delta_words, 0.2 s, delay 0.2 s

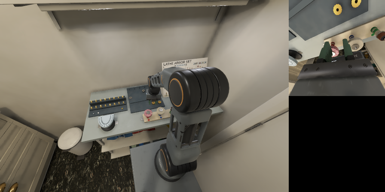R 61 544 432, 0 100 0, 100 0 -1, 34. Base. Camera 664, 0 75 67, 100 0 0

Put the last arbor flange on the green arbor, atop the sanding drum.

R left 68 down 24 away 51 cw 16 B500500500
